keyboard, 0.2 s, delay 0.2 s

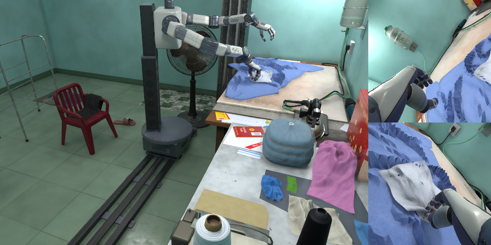R 501 683 1937, 0 100 0, 99 0 10, 0, tips 16 43 122, 20 57 125, 4 54 124, -12 50 122, -28 52 109. L 647 461 2209, 39 92 -1, -71 31 63, 39, tips 15 -20 124, 21 -74 126, 4 -74 125, -13 -75 121, -28 -77 109. Base. Camera 1484, 0 47 88, 100 0 0

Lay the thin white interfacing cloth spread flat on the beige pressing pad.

L> x1
